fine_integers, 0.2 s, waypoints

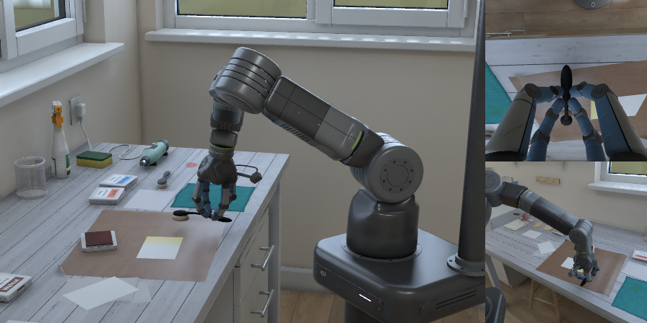R 154 -458 48, 11 -12 -99, 99 -2 12, 14, tips 0 -17 145, 18 1 145, 1 14 144, -13 0 144. Camera 1082 1135 748, -51 -80 -30, -84 54 0
15360,-45796,4777,21340,20697,-94,1416,0,-1654,14529,1806,75,14480,139,1363,14441,-1338,-19,14439

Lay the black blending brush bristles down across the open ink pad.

30079,-46902,8777,23444,18127,-387,0,0,-959,14192,652,-319,13932,-364,232,13823,-258,273,13815
